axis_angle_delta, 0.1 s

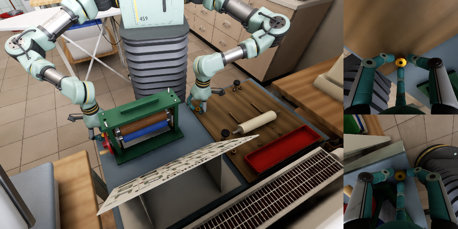R 456 -274 741, 2 1 -100, -86 52 -1, 34, tips 0 -26 146, 21 11 145, -22 12 146. L 377 169 750, -1 -2 -100, 98 18 -1, 32, tips 0 24 146, 20 -13 146, -21 -12 146. Base. Camera 938 -23 1369, -66 7 -75, 13 99 -2

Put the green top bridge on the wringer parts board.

right position: 0.2 -0.4 4.1; rotation: 0.01 0.04 -1.00 1.5; gripper: 5.2; thumb: 0.0 -0.9 0.1; index: 0.8 0.5 0.1; middle: -0.8 0.5 0.1
left position: 0.1 0.0 3.9; rotation: 0.03 0.13 0.99 0.5; gripper: 4.5; thumb: 0.0 0.6 0.1; index: 0.6 -0.3 0.1; middle: -0.6 -0.3 0.1
base: 0.0 0.0 0.0
